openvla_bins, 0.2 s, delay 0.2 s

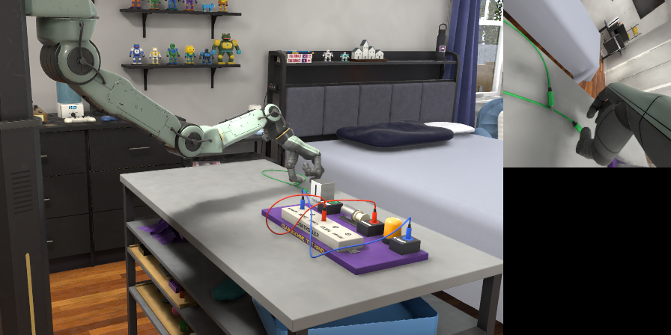R 185 55 1868, 6 99 -10, 97 -4 22, 11, tips 22 35 129, 24 78 131, 8 52 89, -14 49 79. Base. Camera 536, 2 -97 -24

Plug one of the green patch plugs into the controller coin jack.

128 130 128 128 128 128 25 128 128 128 128 128 128 128 128 128 128 128 128 128 128 128
